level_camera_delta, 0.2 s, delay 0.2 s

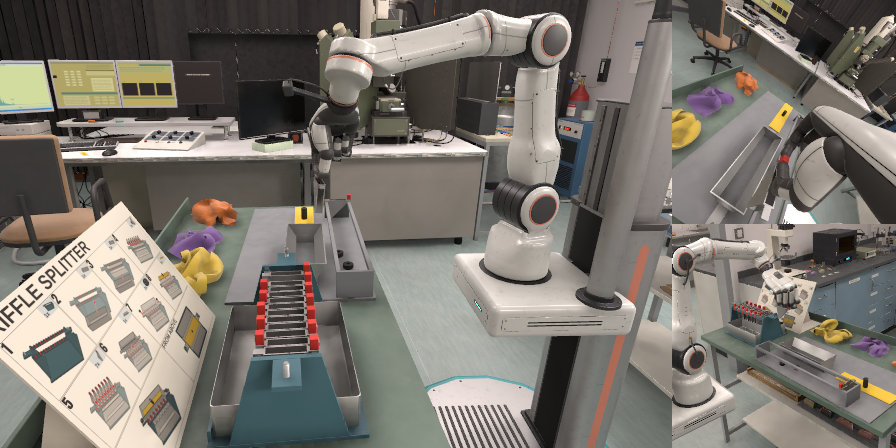R -39 252 990, -10 100 1, -15 -2 99, 0, tips 24 50 154, 26 78 157, 9 64 89, -14 61 80, -31 60 72. Base. Camera 509, 0 35 94, 100 -1 0

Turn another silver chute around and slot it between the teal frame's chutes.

R481499443498465503500t501507497i501493496m500499501r500500500l501500501 B500500500
